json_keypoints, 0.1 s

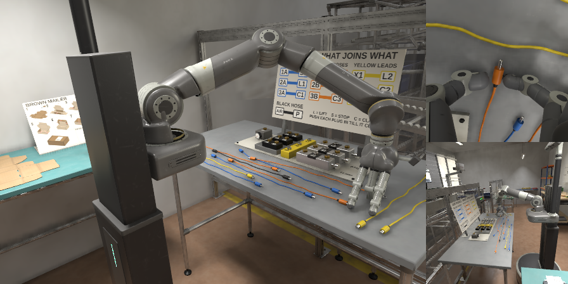R 540 -437 4, -1 0 -100, -99 -11 1, 19, tips 0 -23 158, 30 125 157, 0 19 160, -30 125 157. Base. Camera -375 -801 521, 58 75 -32, 77 -63 -8
{"arm": {"points": [541.2, -436.4, 124.1, 558.9, -434.6, 3.8, 520.4, -438.8, 4.4], "thumb": [0.0, -23.1, 158.2], "index": [30.3, 124.7, 157.0], "middle": [0.0, 18.9, 160.3], "ring": [-30.3, 124.6, 157.1]}, "base": [0.0, 0.0, 0.000]}

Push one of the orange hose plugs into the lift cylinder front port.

{"arm": {"points": [540.7, -436.8, 123.6, 554.2, -435.4, 3.4, 523.2, -438.8, 3.9], "thumb": [0.0, -19.1, 158.2], "index": [30.3, 124.8, 157.3], "middle": [0.0, 13.9, 160.3], "ring": [-30.3, 124.8, 157.3]}}
